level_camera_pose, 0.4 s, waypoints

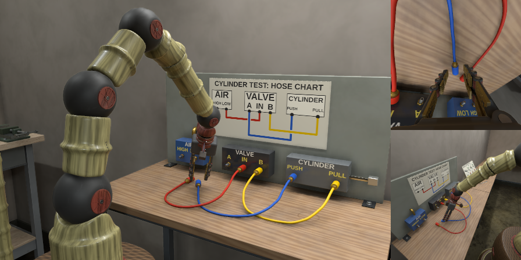R 12 452 1287, -12 90 42, -99 -13 1, 42. Base. Camera 513, 0 21 98, 100 1 0
R503613572488590542401487501042 B500500500

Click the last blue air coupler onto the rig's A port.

R503615572
